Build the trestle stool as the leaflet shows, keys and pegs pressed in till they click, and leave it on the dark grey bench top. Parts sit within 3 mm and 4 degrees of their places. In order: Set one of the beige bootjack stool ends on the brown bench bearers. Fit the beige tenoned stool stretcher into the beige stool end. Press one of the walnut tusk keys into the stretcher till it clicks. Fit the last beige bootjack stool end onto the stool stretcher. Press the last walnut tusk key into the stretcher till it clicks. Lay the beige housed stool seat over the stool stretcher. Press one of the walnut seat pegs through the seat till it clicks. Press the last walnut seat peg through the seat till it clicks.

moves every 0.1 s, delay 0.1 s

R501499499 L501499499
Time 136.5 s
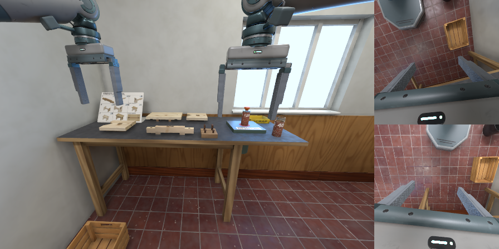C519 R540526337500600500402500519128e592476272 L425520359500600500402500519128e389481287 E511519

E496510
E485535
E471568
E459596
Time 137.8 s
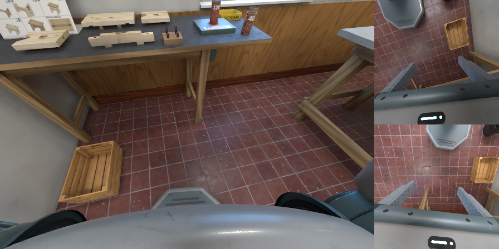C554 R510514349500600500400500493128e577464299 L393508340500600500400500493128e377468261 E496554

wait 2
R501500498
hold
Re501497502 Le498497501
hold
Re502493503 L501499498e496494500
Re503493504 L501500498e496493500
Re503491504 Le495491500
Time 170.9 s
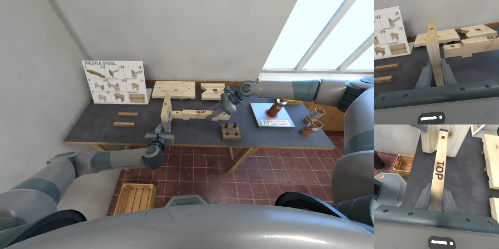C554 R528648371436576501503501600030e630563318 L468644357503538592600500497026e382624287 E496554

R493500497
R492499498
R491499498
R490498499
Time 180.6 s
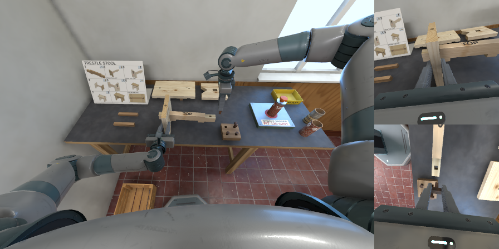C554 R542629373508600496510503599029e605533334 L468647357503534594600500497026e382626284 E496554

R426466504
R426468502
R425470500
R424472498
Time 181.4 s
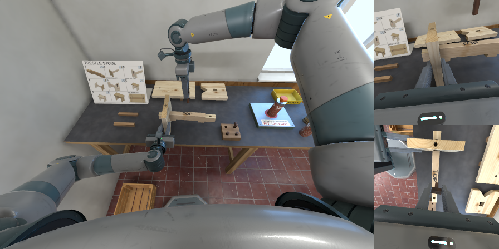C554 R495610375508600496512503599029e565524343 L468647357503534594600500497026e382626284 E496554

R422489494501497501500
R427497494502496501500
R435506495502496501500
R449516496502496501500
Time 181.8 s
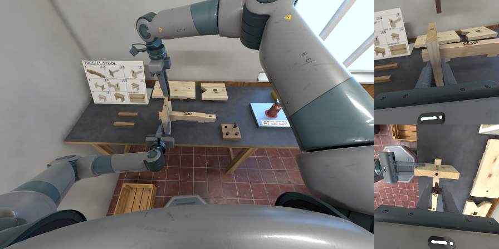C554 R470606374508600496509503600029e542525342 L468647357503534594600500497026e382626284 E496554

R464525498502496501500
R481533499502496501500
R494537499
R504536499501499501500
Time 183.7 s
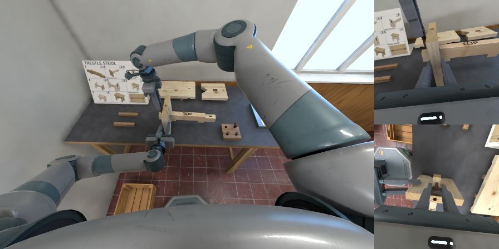C554 R459629373507600499503500600029e531540343 L468647357503534594600500497026e382626284 E496554

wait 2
R504500498
R507502498e504498500
R508503498e504500501
R507503499
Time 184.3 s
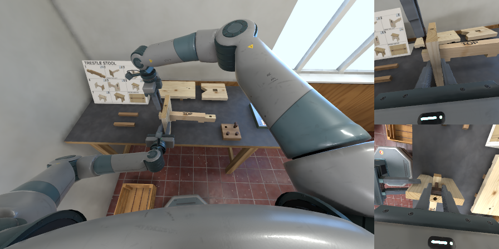C554 R460630373507600499503500600029e532539343 L468647357503534594600500497026e382626284 E496554

R505504499
R503505499
R502507498
R501509498
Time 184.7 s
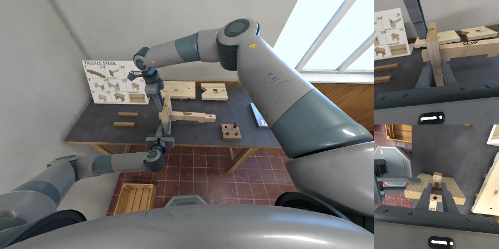C554 R462631373507600499503501600029e533539343 L468647357503534594600500497026e382626284 E496554

R501513498
R501516499
R501518499
R501518499
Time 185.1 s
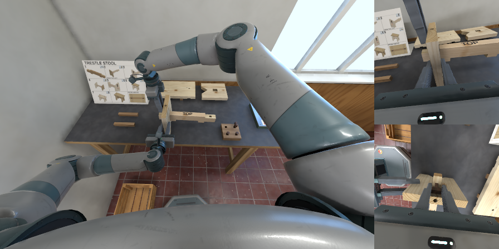C554 R462635373507600499503501600029e533542344 L468647357503534594600500497026e382626284 E496554

R501518499
R501519499
R501519499
R502519499
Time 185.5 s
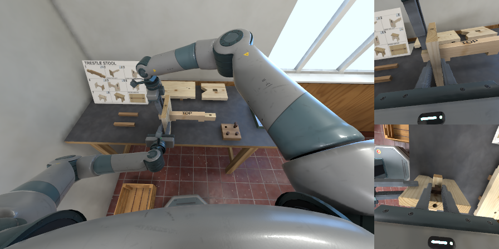C554 R462640373507600499503500600029e532545344 L468647358503534594600500497026e382626284 E496554

R502517499
R502513499
R502510499
hold
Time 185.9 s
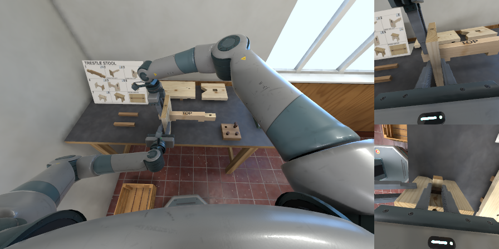C554 R462644374507600499503500600029e531548344 L468647358503534594600500497026e382626284 E496554

hold
R502504498
R502500498
R502498498
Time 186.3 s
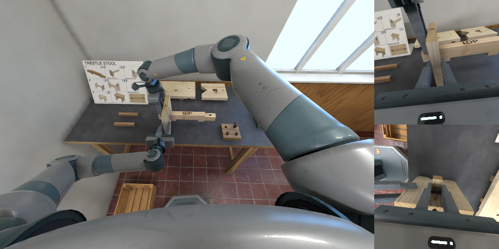C554 R462644374507600500503500600029e531548344 L468647358503534594600500497026e382626285 E496554

R502497498
hold
hold
hold
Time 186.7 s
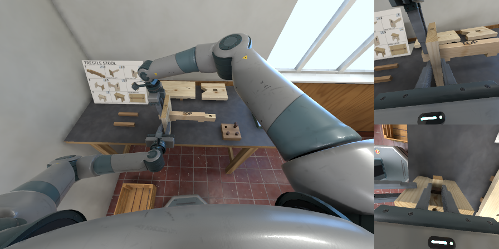C554 R462643373506600500503500600029e532547344 L468647357503534594600500497026e382626284 E496554

R501498499500500500517
hold
hold
hold
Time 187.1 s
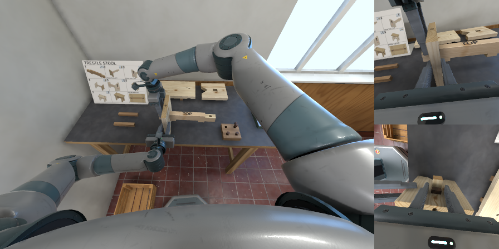C554 R462643373506600500503500600046e532547344 L468647357503534594600500497026e382626284 E496554

R501497499
R498490499
R495480499
R491471499501502504500
R490465499501505509500
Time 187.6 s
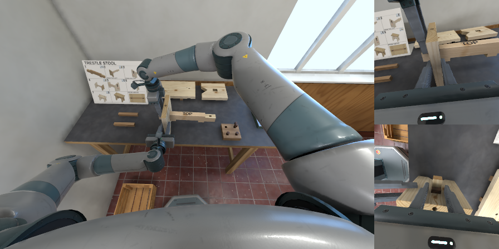C554 R461641373506600500503500600046e532546343 L468647357503534594600500497026e382626284 E496554

R491460499501509516500
R493458499501513523506
R499459502500516528500e568486507
R506464504499518530507e576493505
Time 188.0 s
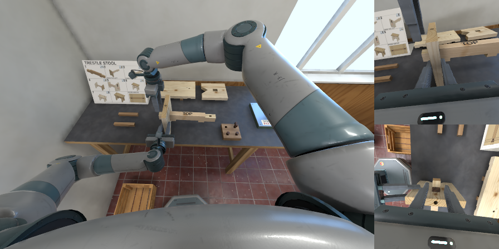C554 R458630373492600501511500599052e541539345 L468647357503534594600500497026e383626284 E496554

R515470509497519531500
R521477512496519531507
R529485517494519530500
R535490521494519530506
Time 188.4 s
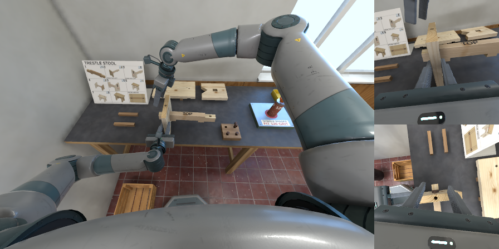C554 R460620376461592504530508595066e566538346 L468647357503534594600500497026e382626284 E496554

R541496526492520529500
R546500529492521528507
R550505532490521527500
R553509534490522527507
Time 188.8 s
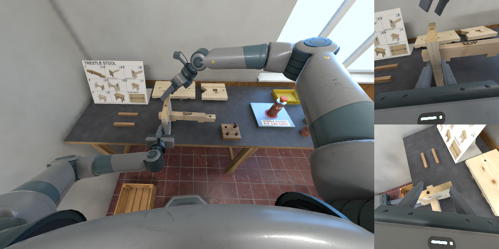C554 R472618384435576509544528585079e591550342 L468647357503534594600501497026e382626284 E496554

R556513536489522526500
R558515537489523525506
R561518538489524524500
R562521538488524524507
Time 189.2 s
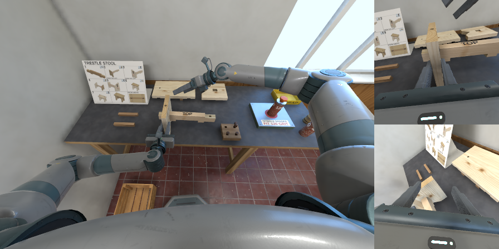C554 R489621395419556519552552568092e610569332 L468647357503534594600501497026e382626284 E496554

R563523537488525523500
R563524536488526522500
R562525533488526521500
R561526531487527520500
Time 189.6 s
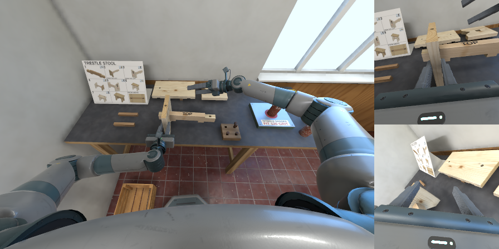C554 R509628408414538535551573546099e620587319 L468647357502534594600501497026e382626284 E496554

R559527528487528519500
R557527525487528518500
R554526521488529517500
R552525517489530517500
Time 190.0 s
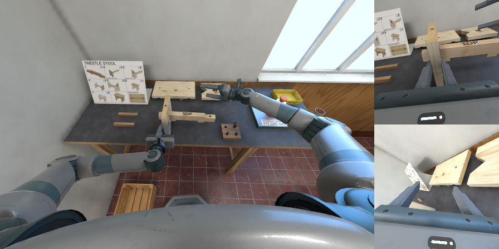C554 R528637417421527555543588519099e624600309 L468647357502534594600501497026e382626284 E496554

R548524512489531516500
R544523507489531515500
R538520503490531514500
R533519500490532513500
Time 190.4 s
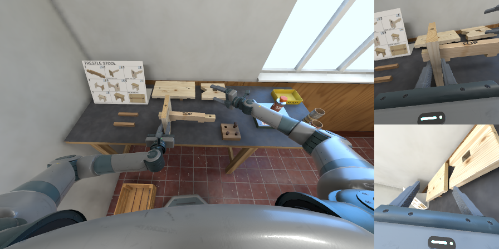C554 R544645423438522575529596495099e627607300 L468647358502534594600501497026e382626284 E496554

R528517497491533512500
R523516496492532510500
R516516499494529508500
R510517504495524506500
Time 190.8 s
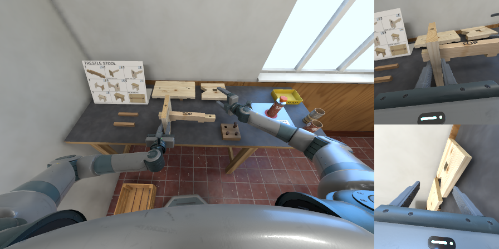C554 R554651423465524590510597478099e627611297 L468647358502534594600501497026e382626285 E496554

R503518511497516504500
R500518515
R498515513
R499510509
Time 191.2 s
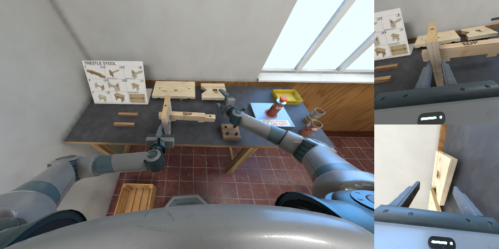C554 R556657425483527595499596473099e620617298 L468647358502534594600501497026e382626284 E496554

R499505505
hold
hold
hold
